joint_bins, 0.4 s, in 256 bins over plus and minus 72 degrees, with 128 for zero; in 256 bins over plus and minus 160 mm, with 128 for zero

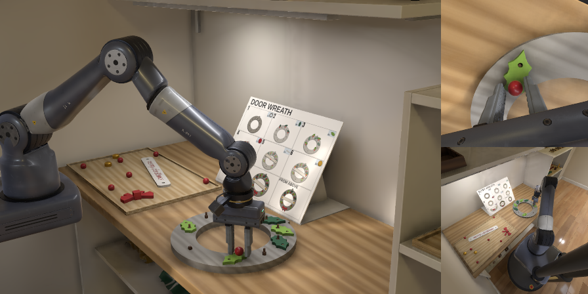R joints 53 64 60 0 56 -91, 405 -462 842, 0 0 -100, -61 80 0, 30. Torso joints 538. Base. Camera -244 -1414 1460, 51 80 -30, 84 -54 -3

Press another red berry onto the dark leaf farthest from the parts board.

125 115 140 128 129 131 69 128 128 128 128
